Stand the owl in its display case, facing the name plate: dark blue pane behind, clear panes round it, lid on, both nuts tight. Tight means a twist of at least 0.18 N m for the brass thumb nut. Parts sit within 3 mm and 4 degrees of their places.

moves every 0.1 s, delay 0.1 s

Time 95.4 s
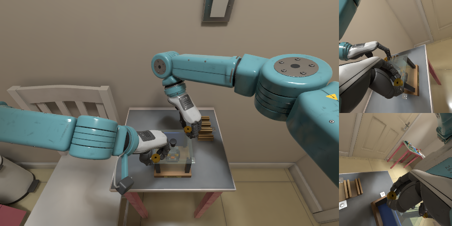C548 R515605326500600500553500415021t515527624i524563625m506563624e551542303 L489605300500600500424500435020t515472624i524437625m506436625e397551289 E500548

R500500500500535500500t501508499m500497499 L500501500500526501500i499506498m500505498
R500500500500553500500m500497499e529504501 L500501500500539501500
R500501501500561501500t502510498i499495499m500496499 L500500500500542500500m500505498
R500500500500562501500t503511497i499494498 L500500500500541499500
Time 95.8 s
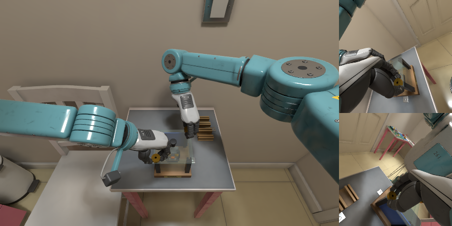C548 R515605326501600501503501400020t514527624i523563625m506562624e562544304 L489605300499600500405499470019t516471624i524437625m506437625e395544289 E500548

R500500500500561501500t503511497m499495498e558501493 L500500500500541500500
R501500500500560501500 L501500500500544500500
R501500500500561501500e557493484 L501500500500549500500
R501500500499560501500 L501500499500555500500
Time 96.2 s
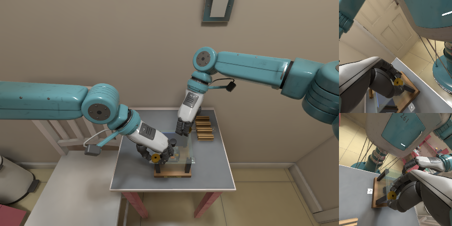C548 R515605327501600501418502442020t514527624i523562625m506562624e585543299 L489605301500600500408500539019t516471624i524437625m506437625e401544293 E500548

R501500500499556501500e541483482 L501500499500559500500
R500500500500551501500 L500500499500560500500
R500500499501543501500 L500500499500559500500
R500500499501537501500t502508498i499495498m500498499 L500500499500557501500t499491497i500504499m500503499
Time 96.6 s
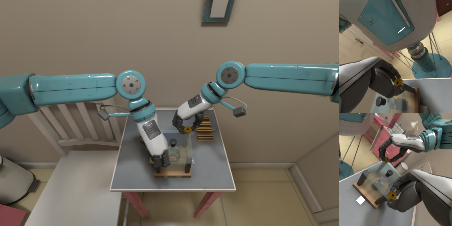C548 R515605327501600501401501512019t514528624i523563625m506562624e598535294 L489605301501600500467500594019t517471624i524437625m506437625e419548300 E500548

R500500499500533501500t501502500i500499500m500499500 L500500499500556501500t500497500i500501500m500501500e548496510
R500500498500529501500t500499500i500501500m500501500e504493497 L500500499501552501500t500501500i500499500m500499500
R500499498499510501500t500499500i500501500m500501500e505509498 L500500499501518501500t500501500i500498500m500498500
R500500499499486500500t501498500i500502500m500502500 L500500499500475501500t499501500i500498500m500497500
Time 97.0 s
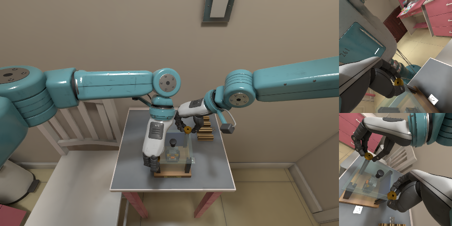C548 R515605327500600500411500546022t513526624i524564625m506563625e599530292 L489605300501600500528500596022t517473625i524436625m506436625e433547303 E500548

R499500500500470500500t500498500i500502500e501521501 L499500499500449501500t499502500i500498500m500497500e461504494
R499500500500465500500t500499500m500501500 L499500500500442501500i500498500
R501500500500460500500 L501500500500441500500t500501499e449500486
R500500500500454500500i500502500m500502500 L500500500500440500500i500498500m500499500
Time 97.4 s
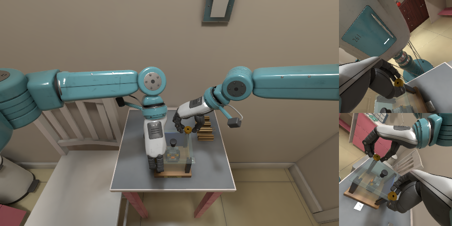C548 R515605327501600500400501499026t514525624i524566625m506565625e597539294 L489605300500600501450499587027t516476625i524433625m506433625e415548299 E500548

R499500499500448500500t501500500m500502500 L499500500500442500500
R499500499500444501500 L499500500500444499500e461489481
R500500499500441500500i500501500m501502500 L500500500500449499500t499500500m500499500
R500500500500441500500e442501515 L500499500500454499500
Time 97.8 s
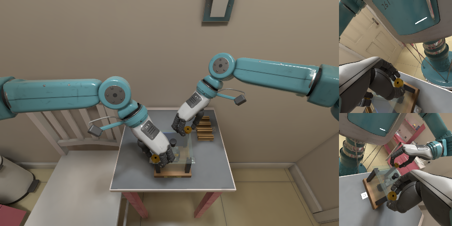C548 R515605326500600500430500428028t514525624i524568625m506567625e581546300 L489605301499600501403499524028t516476624i524432625m506432625e399543292 E500548

R500500500501441499500e441493512 L500500499499458499500i500499500e484504489
R501500500501439499500 L500500499499459499500
R501500500501438499500t500499500i500495500m500496500e448493503 L500501500500458500500t500496500i500505500m500504500
R501499501501438499500 L500499501501456500500t500491500i500505500
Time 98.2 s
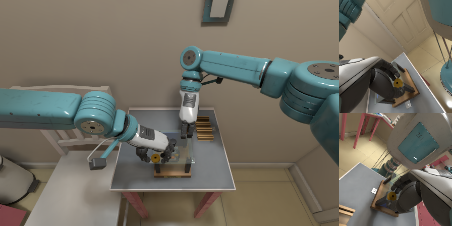C548 R515605326499600499510499400029t515524624i524567625m506568625e558545303 L489605300499600500406499465027t515475624i524432625m506432625e395546289 E500548

R501499501501461498500i500495500m500496500 L501499501501471499500t500496500i500505500m500504500
R501501501501507498500i500495500m500496500 L501500501500505499500t500502500m500499500
R501501502501544499500m500496500e526502501 L501500501500532500500t501497499i499502499m500502499
R501501502501559500500t501504500i500499500m499500500 L500500501500541500500t501492498i499503499m500504499
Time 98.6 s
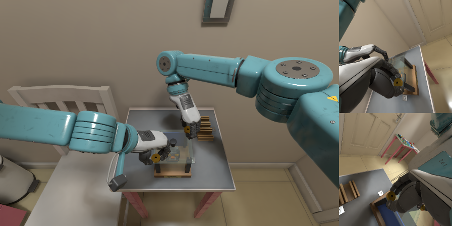C548 R515605326500600500514500401024t515524624i524562626m506562625e557544304 L489605300499600500407499463022t515473624i524437625m506434625e395547289 E500548

R500500501501561500500t501509499i499497499m500499499 L500499501500541500500t501488497i499505498m500506498
R499500501500561500500t501513497i499495498m500496498e557500493 L500499501500541500500t500489497
R500499501500560500500 L501499501500544500500t499489497i499506498m500506498
R500499501500561500500t501512497i499493498m500494498 L501499500500549500500i499506499
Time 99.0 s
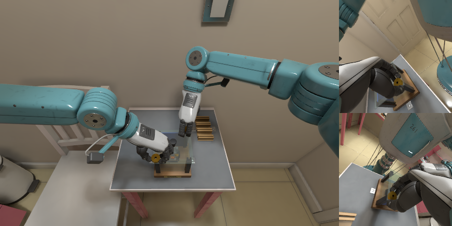C548 R515605326501600500441501419020t515527624i524562625m506563625e579544301 L489605300499600500401499513019t517471624i524437625m506436625e398543292 E500548

R500499500500560501500i499492498e552490481 L501499500500555499500
R500499500501556501500 L501499499500559500500
R500499501501550501500 L501499499500560500500
R500499501501543501500e517473490 L501499499500559500500
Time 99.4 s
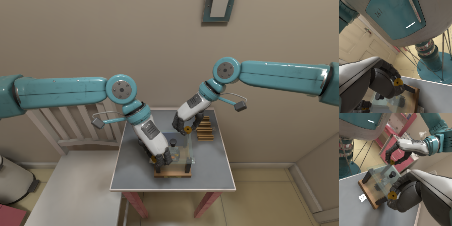C548 R515605327501600500401501489019t514527624i525561625m507562625e597539294 L489605300500600501440500580019t517471624i524438625m506436625e414548299 E500548

R501499500500537501500t502508499i499495499m500496499 L501499499500557501500t499492498i500503499m500503499
R501499500500533501500t500502500i499499500m500499500e503478497 L500499499500557501500t499497500i500501500m500501500e549495510
R500499500500529501500t500499500i500501500m500501500e502491498 L501499499500552501500t500501500i500499500m500499500
R500500499500509500500t500499500 L501499499500516501500i500498500m500498500
